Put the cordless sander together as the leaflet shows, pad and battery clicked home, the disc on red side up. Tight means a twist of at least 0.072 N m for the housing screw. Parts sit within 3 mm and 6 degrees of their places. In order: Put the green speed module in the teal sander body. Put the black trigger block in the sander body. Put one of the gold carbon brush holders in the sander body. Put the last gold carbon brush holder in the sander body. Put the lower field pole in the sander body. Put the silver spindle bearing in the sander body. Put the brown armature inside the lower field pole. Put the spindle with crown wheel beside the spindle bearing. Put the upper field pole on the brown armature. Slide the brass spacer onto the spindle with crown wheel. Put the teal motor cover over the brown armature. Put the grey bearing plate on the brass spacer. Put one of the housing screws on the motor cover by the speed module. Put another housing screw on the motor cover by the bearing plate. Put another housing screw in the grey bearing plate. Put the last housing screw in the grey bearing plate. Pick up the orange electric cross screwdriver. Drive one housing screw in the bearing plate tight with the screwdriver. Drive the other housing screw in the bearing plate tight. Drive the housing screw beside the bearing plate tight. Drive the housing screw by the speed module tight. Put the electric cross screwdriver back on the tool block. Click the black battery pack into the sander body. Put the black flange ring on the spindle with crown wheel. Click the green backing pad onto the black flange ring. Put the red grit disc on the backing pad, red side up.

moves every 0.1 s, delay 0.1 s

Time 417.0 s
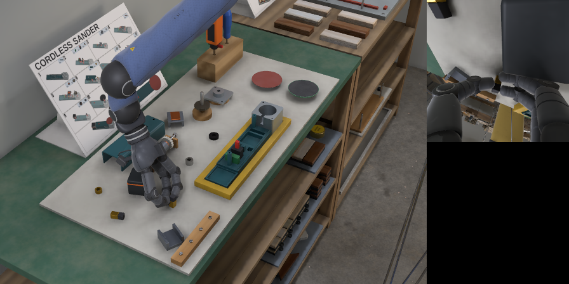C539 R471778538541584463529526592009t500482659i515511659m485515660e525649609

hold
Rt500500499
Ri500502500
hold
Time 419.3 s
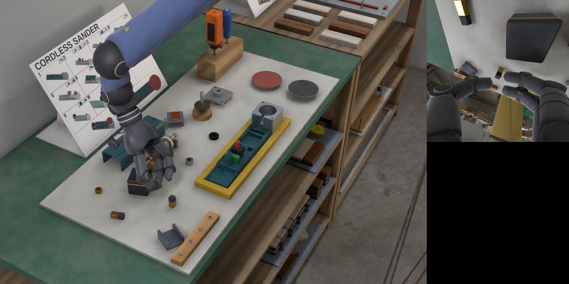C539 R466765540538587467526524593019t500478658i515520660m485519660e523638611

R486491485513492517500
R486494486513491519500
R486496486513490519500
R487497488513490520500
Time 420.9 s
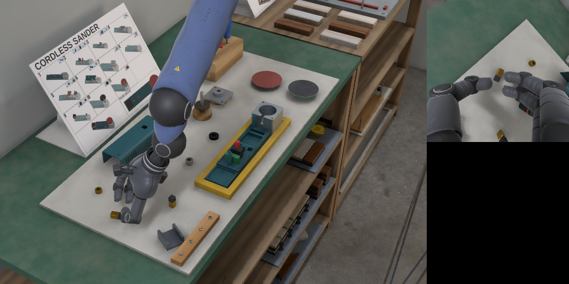C539 R443771525452587510482479596019t500478658i515520660m485519660e519628597

hold
hold
hold
R498506499501499501500
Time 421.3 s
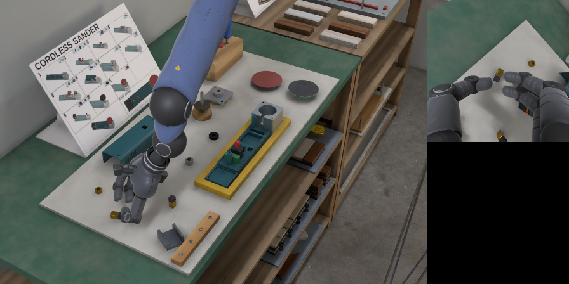C539 R443771525452587510482479596019t500478658i515520660m485519660e519628597

R496512499502499502500
R495516499503499503500e502523494
R495514499502499503500e504528501
R497509501e504523505
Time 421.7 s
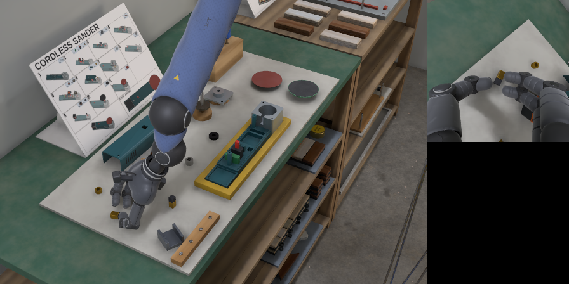C539 R441776525449585511481476595019t500478658i515520660m485519660e519632595

Re502510501
hold
hold
hold
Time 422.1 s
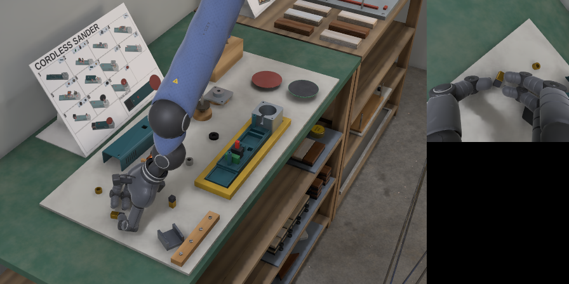C539 R441778526449585511481476595019t500478658i515520660m485519660e520637596

hold
R500500499
R499502500
R497503500
R497503500
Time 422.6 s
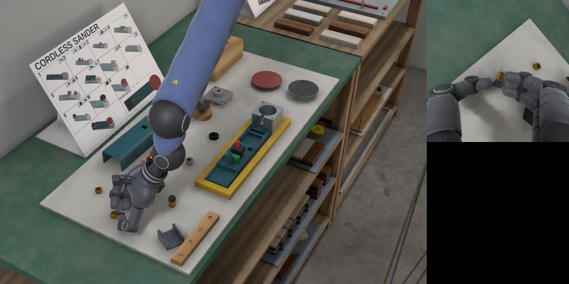C539 R440778526449585511481476595019t500478658i515520660m485519660e520637596

R498502499
R500501499
R501501499
R501501500
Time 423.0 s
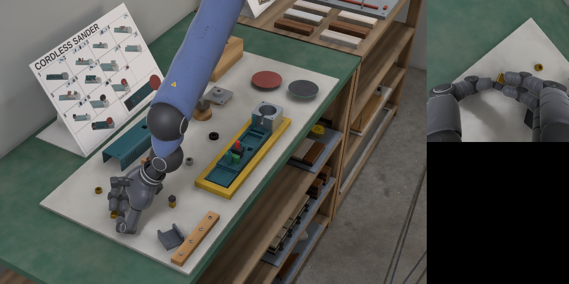C539 R439780526449585511481476595019t500478658i515520660m485519660e520638595

hold
R501499499
hold
Rt500500501
hold
Rt500500501
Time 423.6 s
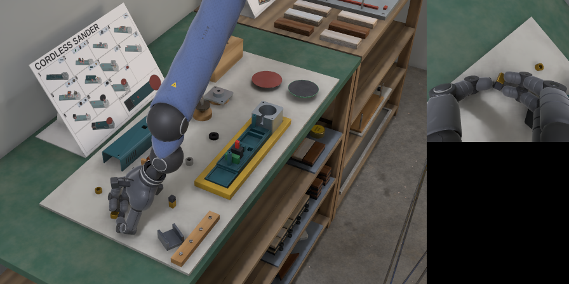C539 R439780526449585511481476595018t500479658i515520660m485519660e520639595

hold
hold
R500499499501500500500
R500498499
hold
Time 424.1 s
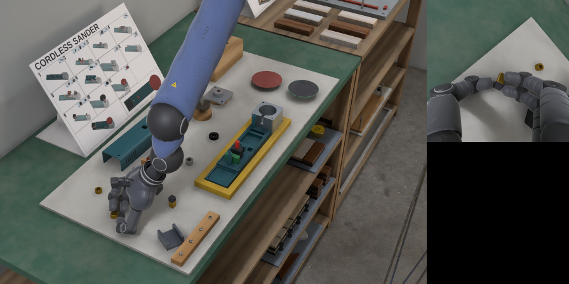C539 R439780526449585511481476595018t500479659i515520660m485519660e520639595

hold
hold
Rt500505500i500496500m500495500
Ri500495500
Rt500505500i500495500m500495500
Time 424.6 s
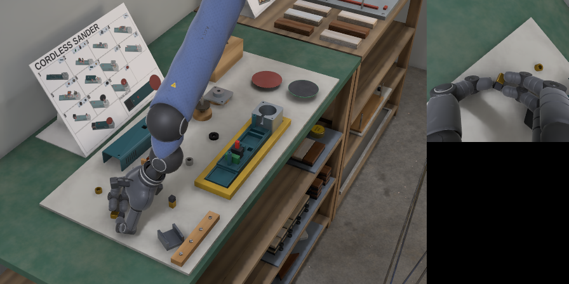C539 R439780526449585512481476595017t500480659i515519660m485519660e520638595

Rt500504500i500495500m500495500
Rt500499500i500495500m500498500
Rt500498499i500495500m500500499
Ri500495500
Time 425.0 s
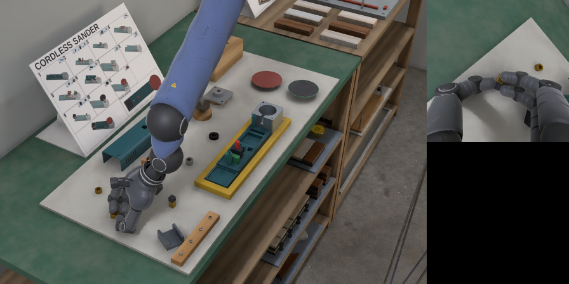C539 R439780526449585512481475595007t500484660i515513660m485514661e520638595

Rt500501499i500498500m500499499
Rt500503499i500500499m500497499
Rt500504499i500500499m500496499
Rt500502499m500498499
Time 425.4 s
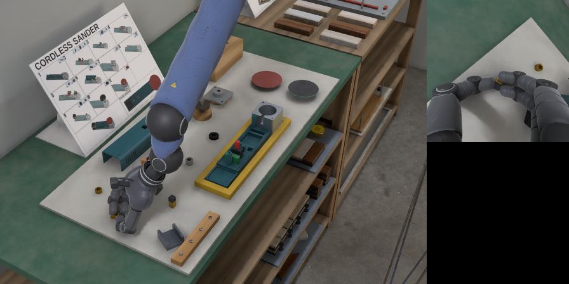C539 R439780526449585512481476595006t500483658i515510660m485514660e520638595

Rt500502499m500497499
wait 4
Rm500496499
Rt500503499i500499500
hold
Rm500496498
hold
R501497499
R501494499
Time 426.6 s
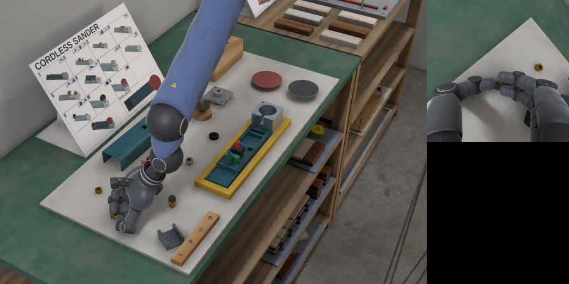C539 R439780526449585512481476595005t500484659i515509659m485514661e520638595

R501489499
R501486499
R501485499
R501486499t500504498i500499499m500495497
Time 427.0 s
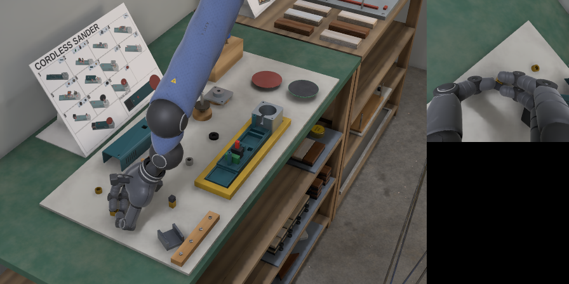C539 R439776526449585512481476595005t500484659i515509659m485514661e520635596

R501491499
hold
hold
Rm500494497
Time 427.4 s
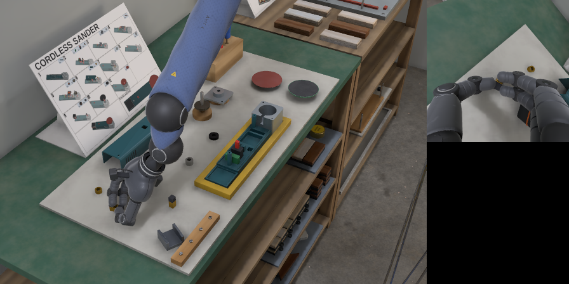C539 R439773526449585512481476595004t500484659i515508658m485514661e520634597

R501498498500501499500i500499500
R503498497499504496500
R505498495498509493500
R507498493496514488500
R507498492494517485500
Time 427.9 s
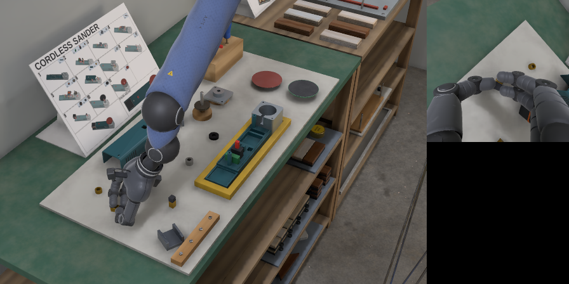C539 R440773525454588513486478596004t500484659i515507658m485514661e519635595

R507498493493519484500
R508499494492520484500
R507498494491519485500
R507499495490519485500
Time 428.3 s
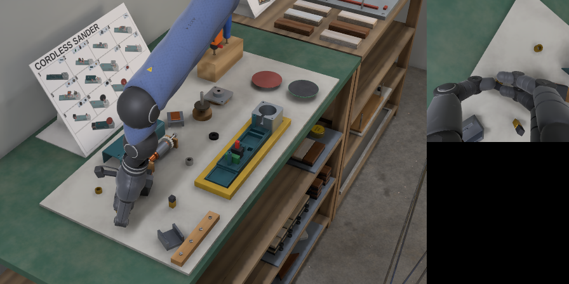C539 R444773522478597513508489599004t500484659i515507658m485514661e520640590

R506499496488519486500
R506499496487520487500
R507499497486520488500
R507499496486519489500
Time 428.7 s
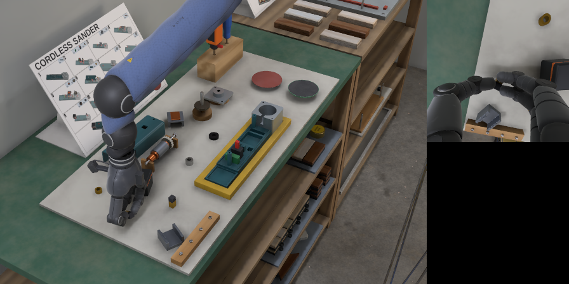C539 R447773520502600497538502593004t500484659i515507658m485514661e521647591

R508500496485519490500
R508500496484519492500
R510501496483519493500
R510501496483519494500
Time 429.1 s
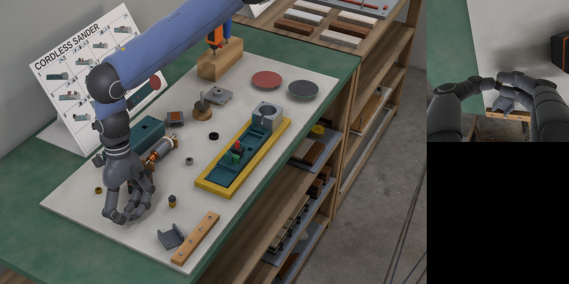C539 R449773518511597477560512579004t500484659i515507658m485514661e524654598

R511501495482520495500
R511501494483519496500
R510503495487513498500
R507504496491508499500
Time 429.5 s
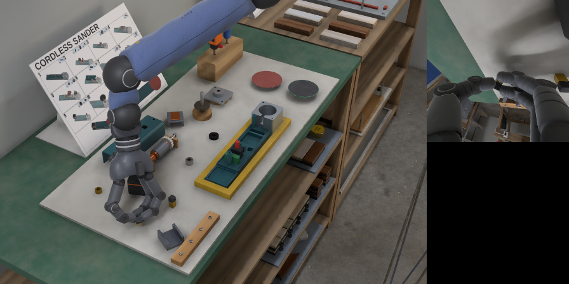C539 R454774516507587450581524553004t500484659i515507658m485514661e535669619

R504503497
hold
hold
hold
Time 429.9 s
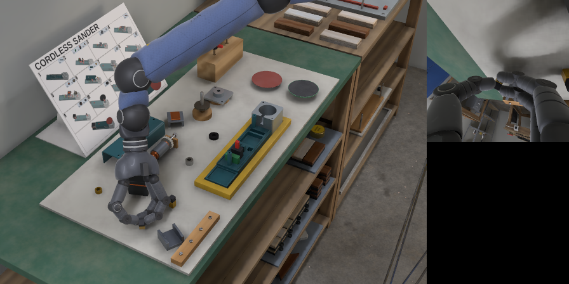C539 R455775515505584445584526548004t500484659i515507658m485514661e537672622

hold
R501499499
R501500499
R500502499
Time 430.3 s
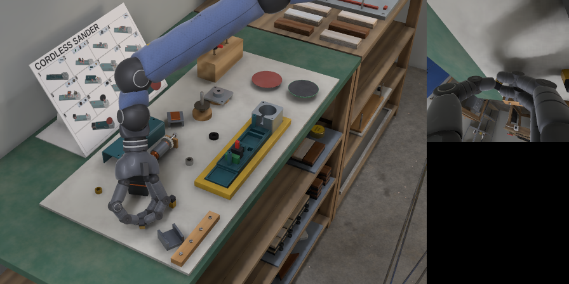C539 R455775516505584445584526548004t500484659i515507658m485514661e537672622

hold
R501501499
hold
R501501499
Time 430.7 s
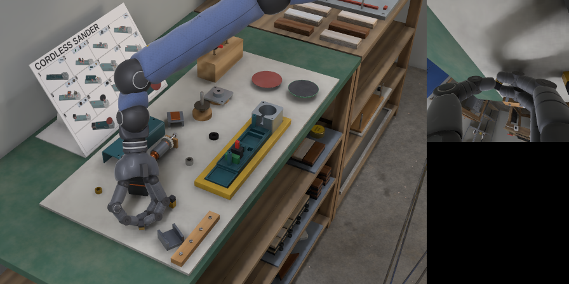C539 R454776516505584445584526548004t500484659i515507658m485514661e537672621

hold
R501501499
hold
R501500499
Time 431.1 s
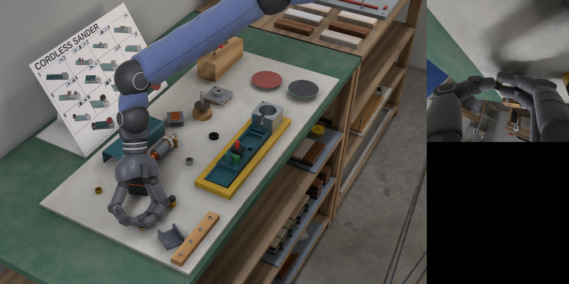C539 R454777516505584445584526548004t500484659i515507658m485514661e537672621

R501500499
R501501499
hold
R501498499
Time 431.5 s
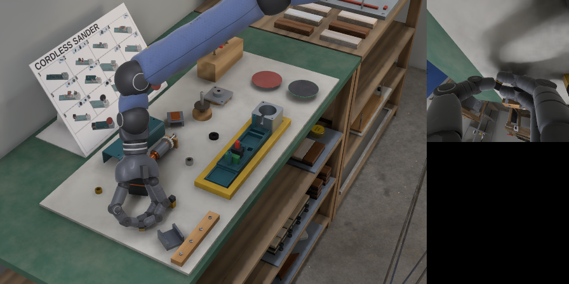C539 R454777516505584445584526548004t500484659i515507658m485514660e537673621

hold
hold
R501499499
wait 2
R501499500
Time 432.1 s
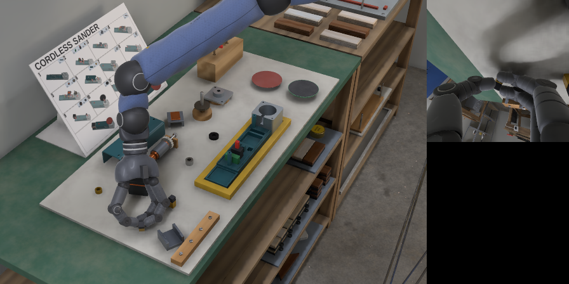C539 R454777516505584445584526548004t500484659i515507658m485514661e537673621

R501500501
R500500502
R500500502
R501500502
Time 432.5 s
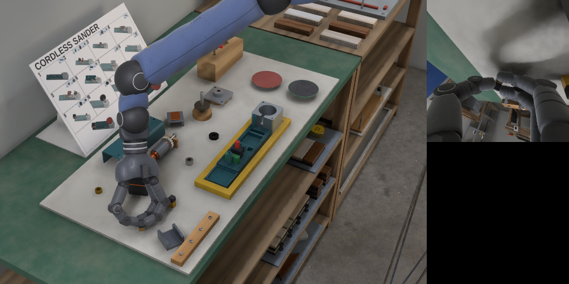C539 R454777516505584445584526548004t500484659i515507658m485514660e537673621

R501500502
R501500502
R500500501
R500501501
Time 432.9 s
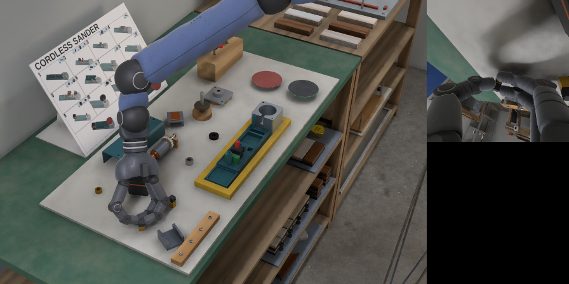C539 R454777518505584445584526548003t500484659i515507658m485514660e537673622

R501501501
R501501502
hold
R501500500
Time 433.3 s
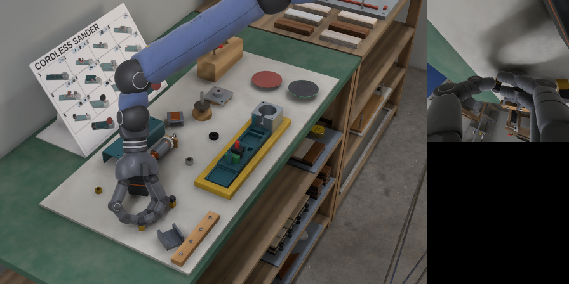C539 R454778519505584445584526548003t500484659i515507658m485514660e538673622

hold
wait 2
Rt500502499m500497498
Rt500499500m500499500
Rt500498500i500502500m500502500
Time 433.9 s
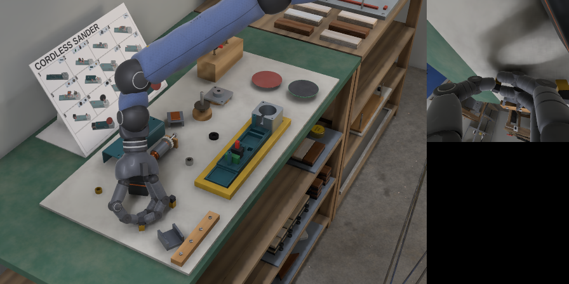C539 R454778519505584445584526548003t500484659i515507658m485514660e538673622

Rt500497500i500503500m500503500
Rt500496500i500505500m500505500
Rt500495500i500510501m500506500
Rt500498500i500509501m500504500
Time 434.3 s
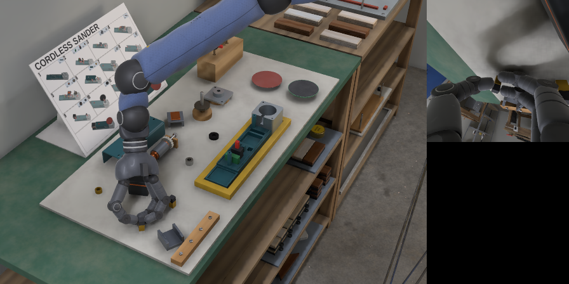C539 R454778519505584445584526548009t500481659i515510658m485516660e538673622

Ri500507501
Ri500504501
Ri500503501
hold
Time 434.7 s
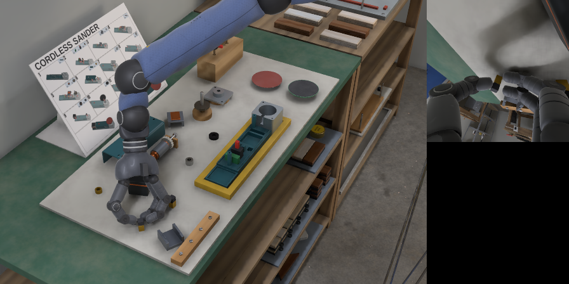C539 R454778519505584445584526548018t500479659i515519660m485520660e538673622

Ri500502501
Ri500502501
hold
Ri500502501
R501498500
R501495501
R501491502i500502501
R500487504i500500499
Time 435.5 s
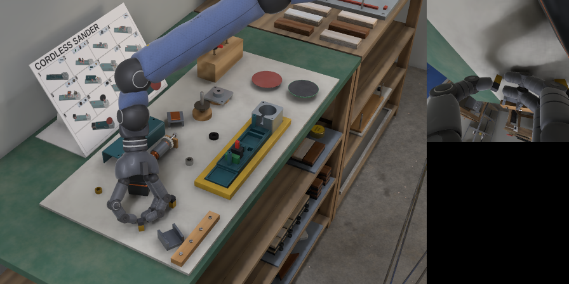C539 R454777520505584445584526548019t500479659i515521661m485520660e538672623

R500484505
R500483506i500499500
R500482506i500499500
R500482505
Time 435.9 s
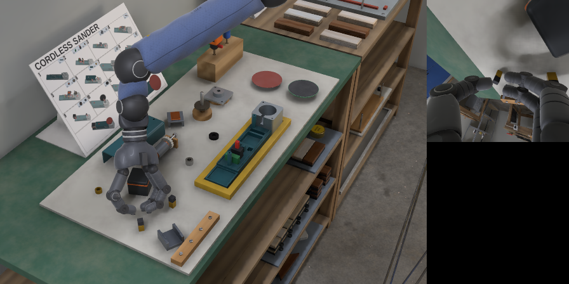C539 R454771522505584446584526548019t500479659i515520660m485520660e538670626

R500486504
R501493502
hold
hold
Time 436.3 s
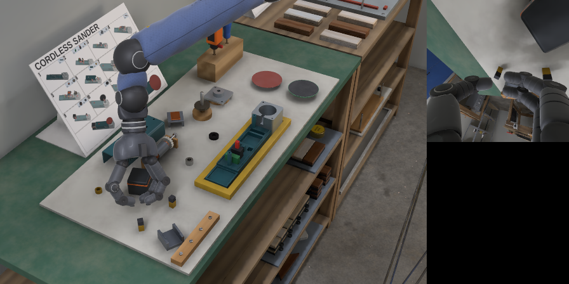C539 R453767524505584445584526548018t500479659i515520660m485520660e538667629

hold
R501499498
R502498496
R503497493502499500500
R503496488504498500500e489488486
R503495484506497500500e485481481
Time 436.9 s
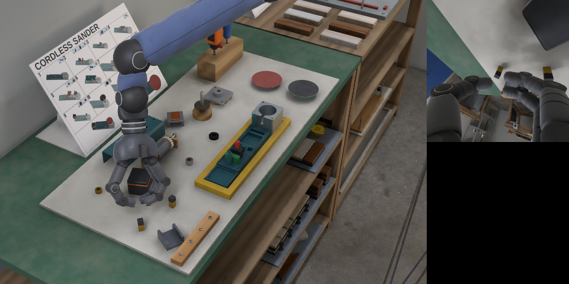C539 R454767523506584446584526549018t500479659i515520660m485520660e537667628

R504493482507497500500e483476479
R506493483509496500500e482472476
R505493484511496501500e481470472
R504493487512496501500e480467468
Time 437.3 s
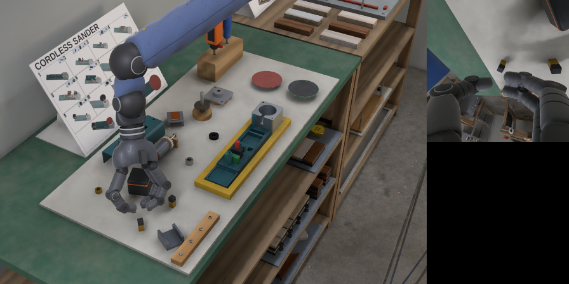C539 R456765516508590456581520556018t500479659i515520660m485520660e529655618

R503492490513496501500e481465466
R502491494514497502500e481463464
R500491498514497503500e484464466
R499490502514498503500e487465467
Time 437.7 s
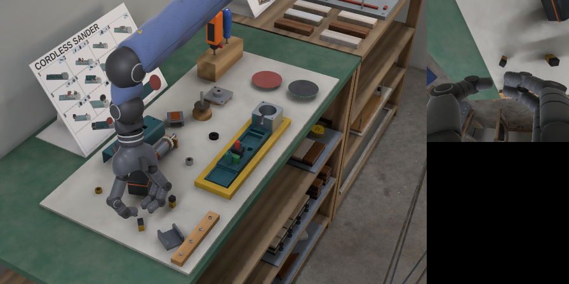C539 R456763513507596474578511562018t500479659i515520660m485520660e522639607

R498491505513498503500e489468468
R496490507512499504500e490469470
R495491508511499503500e494475473
R496491507509499503500e495480477
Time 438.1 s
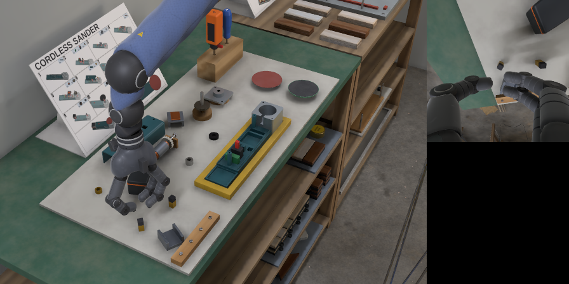C539 R455760516504599489576504565018t500479659i515520660m485520660e519629599

R497493506507500502500e498487483
R498495504505500502500e498494487
Re498499490
hold
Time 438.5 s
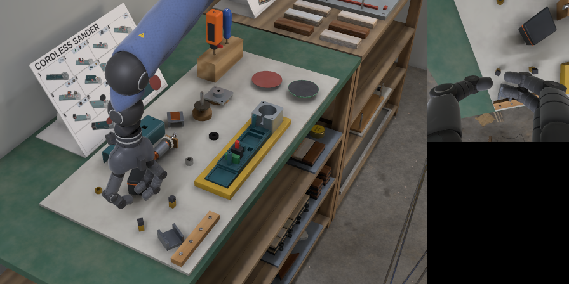C539 R453758519500600499575500566018t500479659i515520660m485520660e518621592

hold
hold
Rt500499501i500501501m500501501
Rt500489510i500511509m500511509
Rt500466520i500535520m500535520
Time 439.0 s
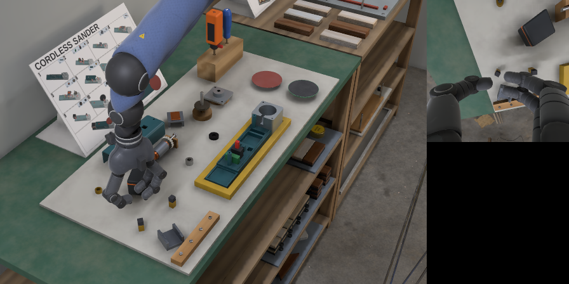C539 R453758519500600500575500566020t500478660i515521661m485521661e518621592

Rt500445518i500556518m500556518
Rt500444507i500552508m500552508
Rt500466499
Rt500482496i500518496m500518496
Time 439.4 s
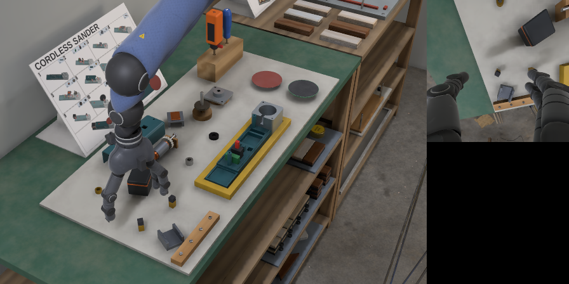C539 R453758519500600500575500566136t500419679i515578681m485578681e518621592

Rt500493498i500509498m500509498
Ri500506499
hold
R501501499t500506500i500493500m500494500
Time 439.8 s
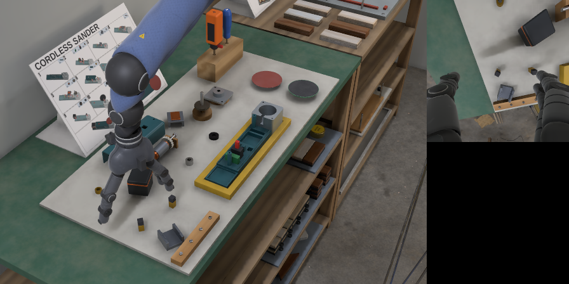C539 R453758519500600500575500566152t500408677i515591678m485590678e518621592

R502509498t500512500i500488500m500488500
R502517498t500512500i500489500m500489500
R502520498t500509499i500489499m500490499
R502515498t500507500i500489500m500489500
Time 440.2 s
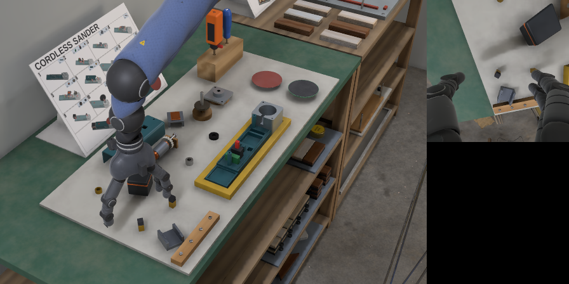C539 R453763519500600500575500566135t500421677i515578678m485578679e518624591

R502507498t500506500i500489500m500489500
R501501499500501500500t500506500i500488500m500489500
Rt500507500i500488500m500489500
R501499500500500500500t500507500i500488500m500489500
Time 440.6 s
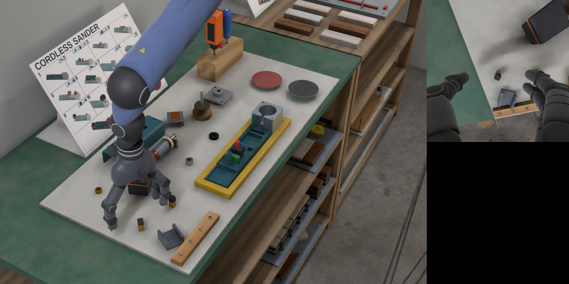C539 R454766518501600499576500565113t500429677i515564678m485565678e518627590

Rt500508500i500488500m500489500
Rt500508500i500488500m500489500
Rt500509500i500488500m500488500
Rt500509500i500488500m500488500
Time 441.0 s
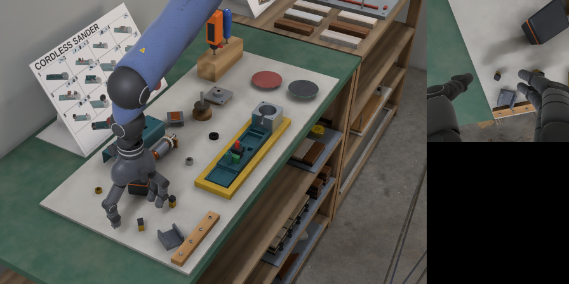C539 R454766518501600499576500566090t500438677i515549678m485551678e518627590

Rt500510500i500488500m500488500
Rt500509500i500488500m500488500
Rt500511500i500488500m500488500
Rt500512500i500488500m500487500
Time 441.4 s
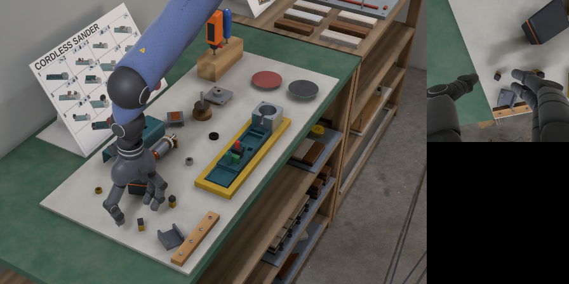C539 R454766518501600499576500566064t500450677i515535678m485537678e518627590

Rt500512500i500488500m500487500
Rt500512500i500494500m500489500
Rt500513500i500494500m500494500
Rt500513500m500496500
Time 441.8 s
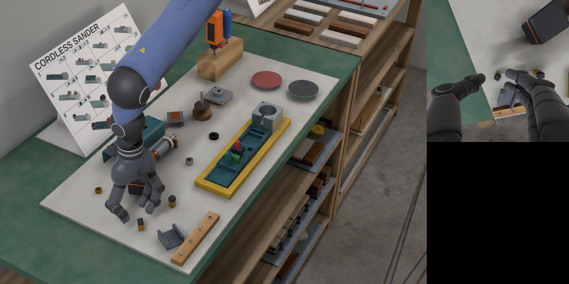C539 R454766518501600499576500566033t500467677i515523678m485522678e518627590

Rt500506499i500498499m500498499
Rt500510496i500491497m500491497
Rt500505500i500499500m500499500
Rt500509497i500494498m500494498
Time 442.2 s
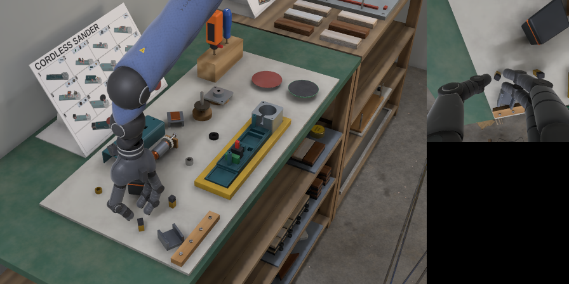C539 R454766518501600499576500566017t500477675i515517677m485517677e518627590

Rt500497502i500504501m500504501
Rt500499501
hold
R501500499i500502501
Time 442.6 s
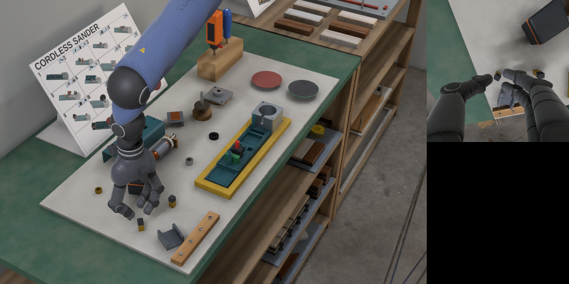C539 R454766518501600499576500566019t500478676i515520677m485519678e518627590

R501504499
R501508498
R501510498
R501510499
